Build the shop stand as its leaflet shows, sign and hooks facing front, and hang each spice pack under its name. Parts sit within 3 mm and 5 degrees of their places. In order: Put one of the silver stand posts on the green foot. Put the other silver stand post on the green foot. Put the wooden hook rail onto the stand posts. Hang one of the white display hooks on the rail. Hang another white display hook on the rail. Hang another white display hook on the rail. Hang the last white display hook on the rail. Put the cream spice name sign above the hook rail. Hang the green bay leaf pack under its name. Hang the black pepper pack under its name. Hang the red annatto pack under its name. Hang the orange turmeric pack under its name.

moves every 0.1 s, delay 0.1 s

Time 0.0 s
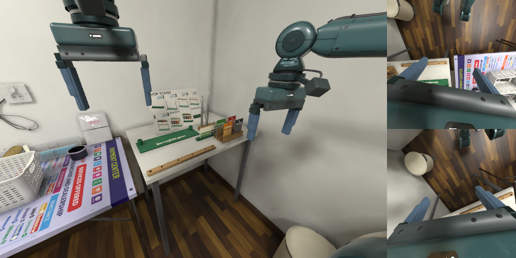C526 R554547330500600500404500473110e606497275 L463521315499600500404500472110e427481251 E484526

hold
R500498500 L500498500
R500494500e500494500 L500494500e500494500
R500488500e500488500 L500489500e500488500
R500483500e500482500 L500483500e500482500
R500478500e500479500 L500478500e500480500
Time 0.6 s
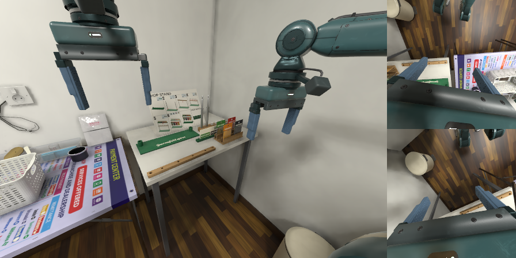C526 R554546330500600500404500473110e606497275 L463521315499600500404500472110e427482251 E484526

R500473500e499477499 L500473500e501478501
R500475500e499477500 L500475500e501478500
R500477500e500478500 L500476500e501478500
R500478500e500478500 L500478500e500478500
R500479500e500479500 L500479500e499478500
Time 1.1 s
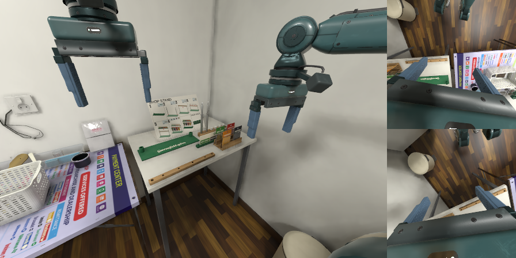C526 R554545330500600500404500473110e606497275 L463519315499600500404500472110e427482251 E484526

R500479500e500478500 L500480500e499478500
R500479500e500478500 L500479500e500478500
R500478500e500478500 L500478500e500478500
R500478500e500478500 L500477500e500478500
R500478500e500478500 L500478500e500478500
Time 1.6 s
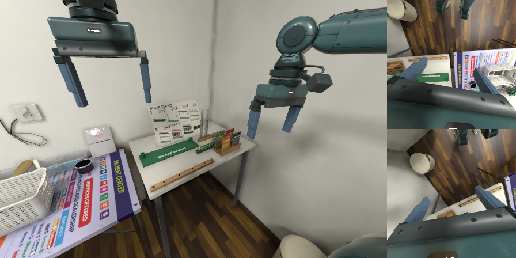C526 R554545330500600500404500473110e606497275 L463519315499600500404500472110e427482251 E484526

R500479500e500478500 L500479500e500478500
R500478500e500478500 L500478500e500478500
R500478500e500478500 L500478500e500478500
R500478500e500478500 L500478500e500478500
R500479500e500478500 L500479500e500478500
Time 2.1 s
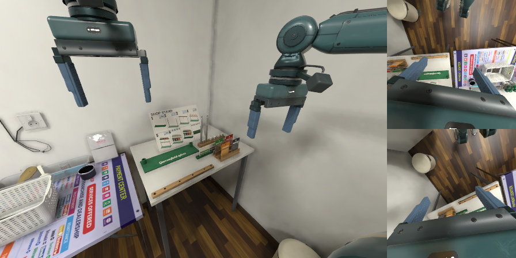C526 R554545330500600500404500473110e606497275 L463519315499600500404500472110e427482251 E484526

R500480500e501479501 L500480500e500478500
R500484500e501480501 L500484500e498478500
R500490500e501485501 L500489500e498484500
R500496500
hold
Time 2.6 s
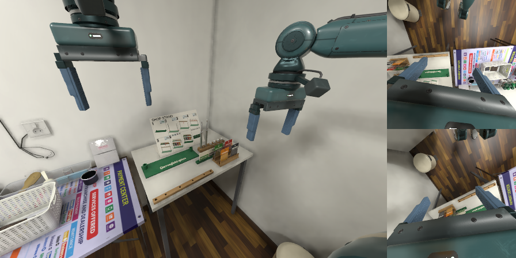C526 R554547330500600500404500473110e606497275 L463521315499600500404499472110e426481251 E484526

hold
hold
hold
hold
B503498502
B507494506
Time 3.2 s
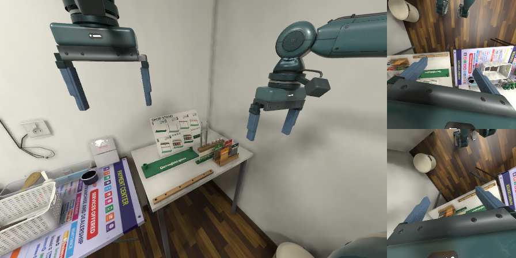C526 R554547330500600500404500473110e606497275 L463521315499600500404500472110e426481251 E484526

B513489512
B518484516
B524480520
B528476524
B532473529
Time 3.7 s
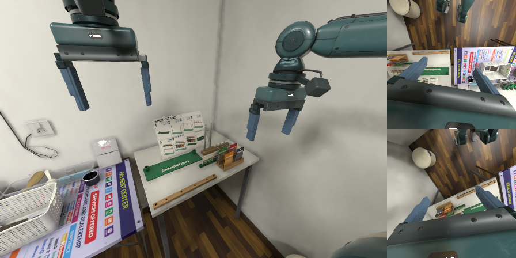C526 R554547330500600501404500473110e606497273 L463521315499600501404500472110e426481250 E484526

B536470532
B540467534
B542465536
B544463538
B546463540
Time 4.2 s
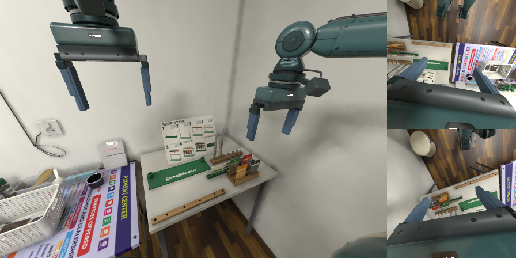C526 R554547330500600500404500473110e606497271 L463521315499600501404500472110e425481250 E484526

B547462540
B546462540
B545463539
B544464538
B542466537
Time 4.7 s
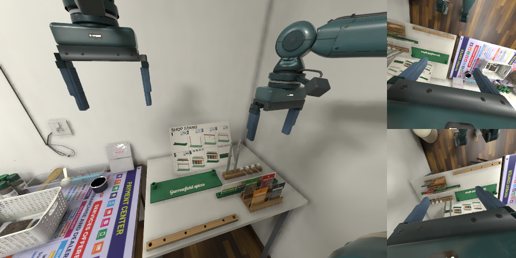C526 R554547330500600500404500473110e606497271 L463521315499600500404499472110e425481250 E484526

B539468534
B536470531
B532473528
B527477524
B522481520
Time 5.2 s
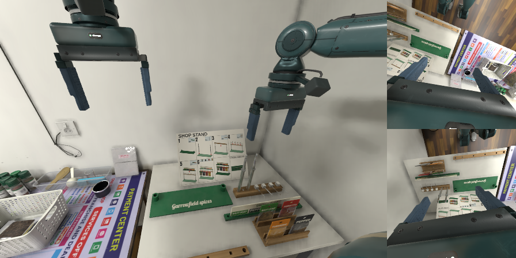C526 R554547330500600500404500473110e606497272 L463521315499600500404499472110e426481250 E484526

B518485516
B513489511
B507494506
hold
hold
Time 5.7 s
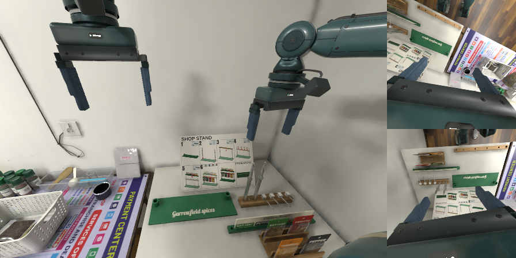C526 R554547330500600500404500473110e606497274 L463521315499600500404499472110e426481251 E484526

hold
hold
hold
E493503
E472514
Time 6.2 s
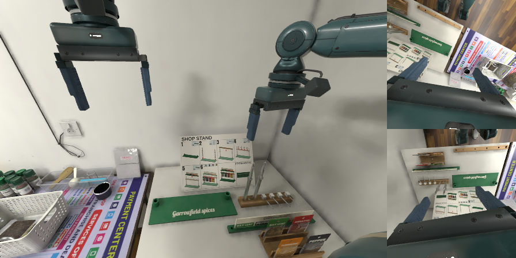C526 R554547330500600500404500473110e606497275 L463521315499600500404499472110e426481251 E484526

E446527
E428536
E432534
E454523
hold
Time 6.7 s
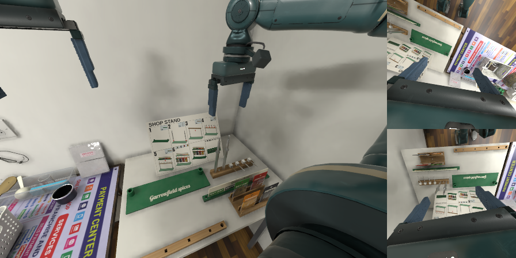C534 R524544341500600500415500448110e589493302 L440518302499600500415500447110e423478230 E468534

hold
hold
hold
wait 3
R500500501501499501500
R500500505502498502500
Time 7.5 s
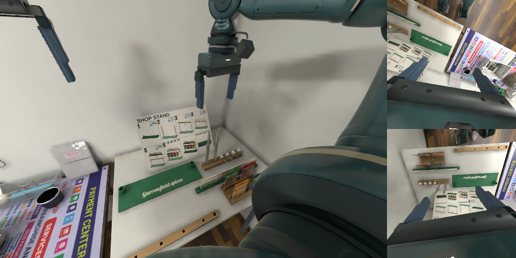C535 R519543342500600500417500444110e585493307 L436517299499600500418500443110e423477227 E465535

R500500509504497503500
R499499514506496504500e505502497
R498499518509495506500e507503496
R499497522511493507500e510505496
R499497526513491508500e513508496
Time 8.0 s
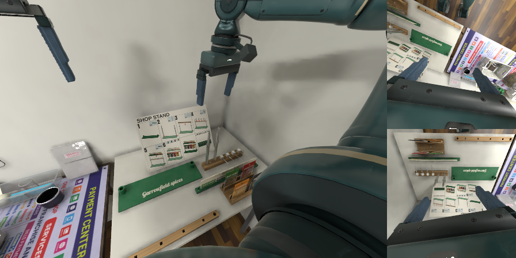C535 R518543348492599511422500438110e588494306 L436517299499600500418500443110e423477227 E465535

R499494530516489509500e514509496
R499492533519487509500e516512496
R499488535522485508500e517514496
R499486537525484507500e517516496
R498482538528483507500e517517496
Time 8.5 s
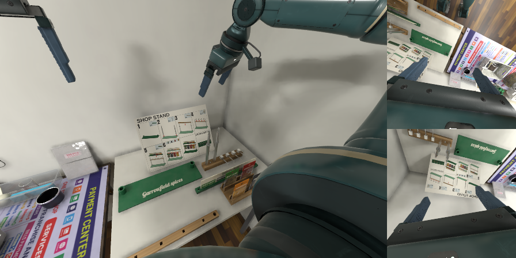C535 R518538365472589537437513423110e595500304 L436517299499600500418500443110e423477227 E465535

R498477537531481505500e518520496
R498472535534480503500e517522497
R497469532537480502500e516524498
R495465527541480500500e516526499
R493461520544480498500e514528501
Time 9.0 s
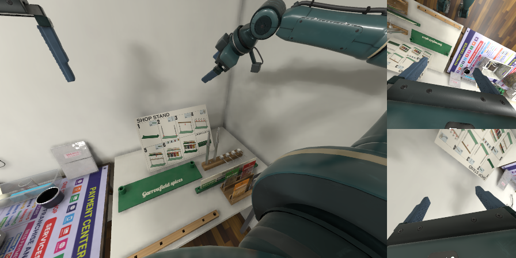C535 R517525383449554567463556426110e604510303 L436517299499600500418500443110e423477227 E465535

R491458512547480496500e512530503
R488457503550481494500e509531505
R485456492553483493500e507533507
R483457480556485493500
R482460469558486494500
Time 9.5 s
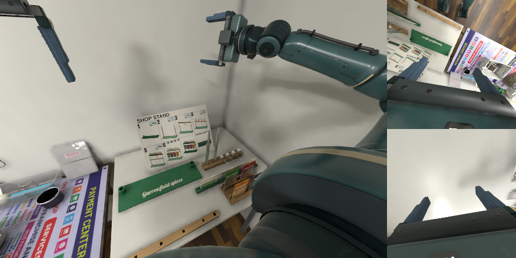C535 R511504385427497568488599491110e609525305 L436517299499600500418500443110e423477227 E465535

R481465461559487495500
R480473453558488497500
R480485451554489498500
R481498458543489498500
R483512470531489496500e489515514 Le500500499
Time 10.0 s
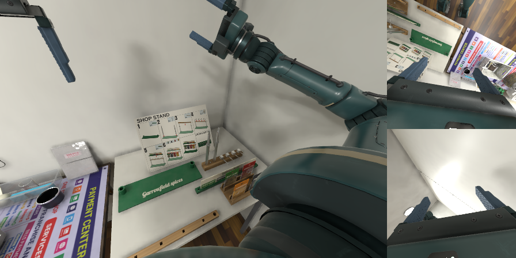C535 R500491363414455523487562577110e607541311 L436517299499600500418500443110e423477227 E465535

R481522476525489494500e489510514
R479528476523488491500e488505513 Le500499500
R476536476522488487500e488503514
R476540475522487485500e486500514 Le500500500
R476547477521487482500e486498515
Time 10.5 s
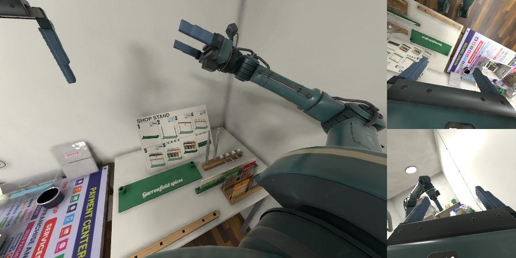C535 R489505349407467485475527593110e601547318 L436518299499600500418499443110e423478226 E465535

R479552479521487480500e485495514 Le500501500
R483555483521488478500e486492513 Le500501500
R488557487520488476500e486490512 Le501501500
R494558492520489474500e486488510
R500558499519491473500e487486509
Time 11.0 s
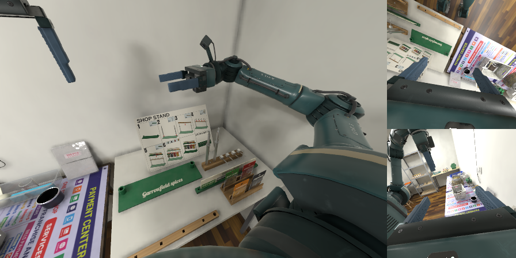C535 R481532340410514459459505591110e594543325 L436517299499600500418500443110e423477227 E465535

R507555505519493473500e488483507
R513551511518494473500e489484506
R519546515517496472500e491484504
R523541520516498473500e492483503
R527534523515499474500e492482502
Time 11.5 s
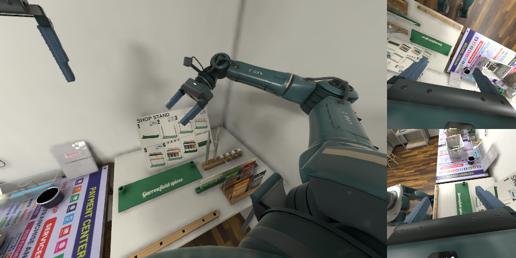C535 R487558345435566462450500586110e588536329 L436517299499600500418500443110e423477226 E465535

R530527525514500475500e493482501
R532521525514501476500e494483500
R533515525513502477500e495484499
R533511524511503479500e497486498
R531506523510504482500e497487498
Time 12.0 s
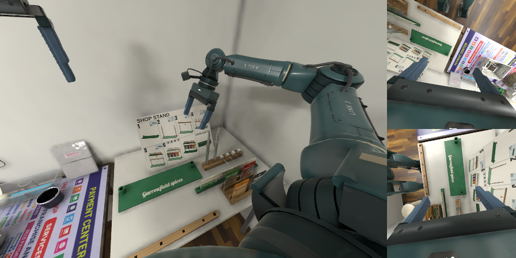C535 R504570357470594482451501587110e585527329 L436517299499600500418500443110e423477227 E465535

R528502520509504484500e497488498
R525500517508503486500e497489498
R522499514507503488500e498491498
R518498512505503490500e499493498
R514498509504502493500e499495499
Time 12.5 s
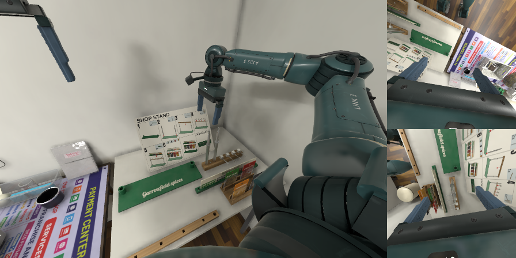C535 R517570367494600497456500590110e584521328 L436517299499600500418500443110e423477227 E465535

R509498506503501496500
R505499502501501498500
hold
hold
R499500500
hold
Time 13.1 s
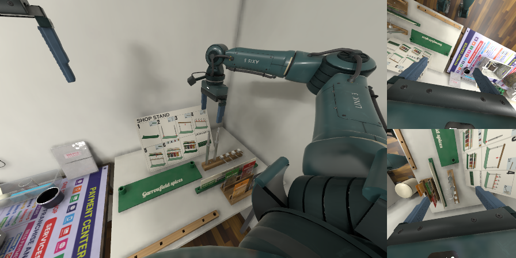C535 R521570369500600500458500591110e584520327 L436517299499600500418499443110e423477226 E465535

hold
R501511500500500499460
R501523499500500499460
R502534499500500499460e504516503
R502538498500500499460
R502539498499500499460
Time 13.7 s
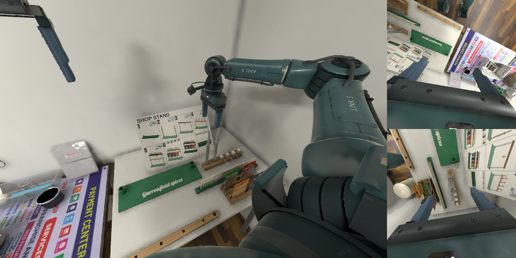C535 R521580368501600500458501591084e584523328 L436517299499600500418500443110e423477227 E465535

R501537499500500500460
R500535500500500500464e501515503
R500534500e499515504
R500533500
R500531500
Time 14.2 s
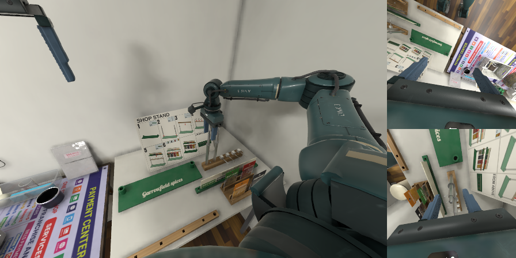C535 R522598368502600499458502591048e584531330 L436517299499600500418500443110e423477226 E465535

R499525500
R499518500
R500510500
hold
hold
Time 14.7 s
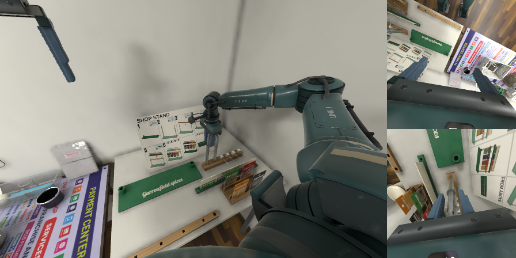C535 R522609368502600499458502591034e583534331 L436517299499600500418500443110e423477226 E465535

R500499500500500500466
hold
hold
hold
hold
